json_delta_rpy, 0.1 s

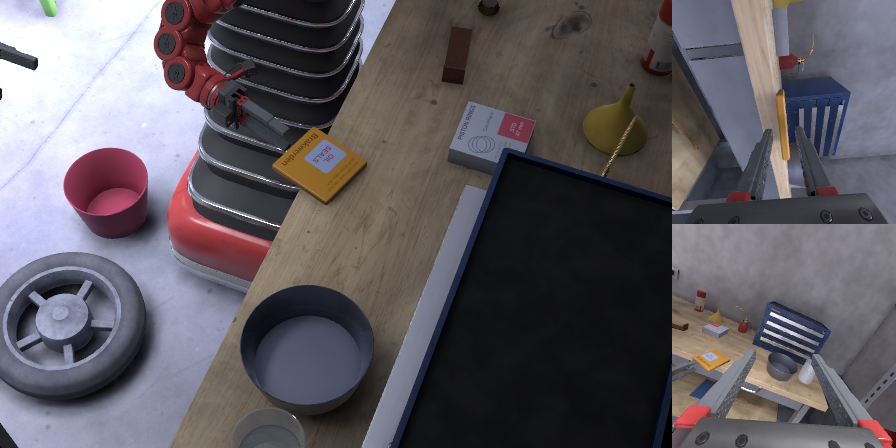R 644 -68 362, -2 100 -9, 95 5 32, 80. L 350 199 9, 31 95 0, 0 0 100, 31. Camera 1332 678 1383, -51 -20 -84, -37 93 1

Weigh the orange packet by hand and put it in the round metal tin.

{"left": {"position": {"x": 4.3, "y": 8.0, "z": 0.8}, "grip": 0.35}}
